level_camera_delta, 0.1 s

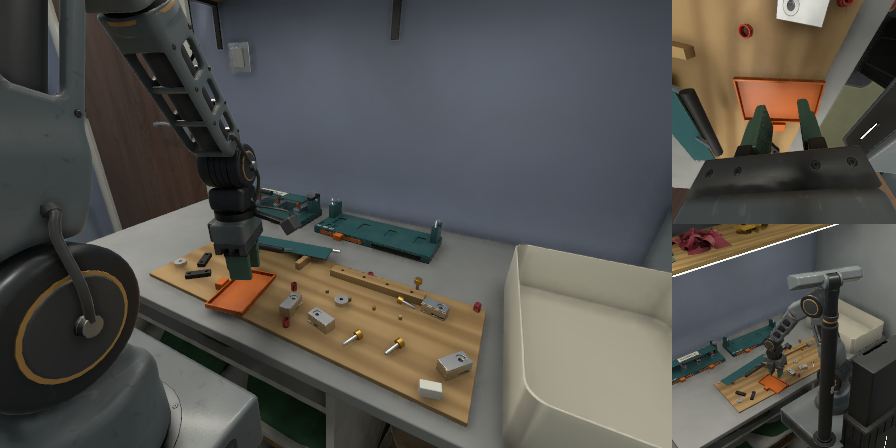R -164 303 477, 3 100 -1, -8 0 -100, 33. Base. Camera 377, 0 41 91, 100 -1 0

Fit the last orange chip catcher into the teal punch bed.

R454501519501513502500 B500500500
